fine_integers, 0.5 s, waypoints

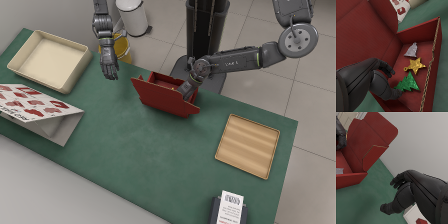R 473 -219 143, 31 16 -94, 83 44 34, 52, tips 13 7 105, 18 72 105, 3 72 105, -10 72 102, -23 74 92. L 436 83 56, 0 0 -100, -85 53 0, 39, tips 13 -13 105, 20 -65 105, 5 -65 105, -8 -34 56, -18 -32 50. Base. Camera 778 244 869, -29 -22 -93, -40 91 -9
47331,-21930,14317,15149,25030,4434,5240,1316,658,10459,1779,7154,10550,309,7162,10518,-1022,7213,10167,-2302,7449,9174,43623,8266,5572,-15239,27439,-50,3915,1278,-1349,10462,1974,-6519,10508,542,-6527,10525,-843,-3363,5554,-1810,-3245,5033,0,0,0

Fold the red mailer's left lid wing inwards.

47328,-21922,14323,15147,25027,4430,5228,1309,685,10459,1777,7170,10550,313,7142,10559,-1020,7217,10163,-2307,7507,9160,42101,16070,12813,-17449,26174,56,3908,1248,-1264,10446,1986,-6578,10484,538,-6556,10506,-847,-3366,5559,-1791,-3239,5033,-8,-7,-3
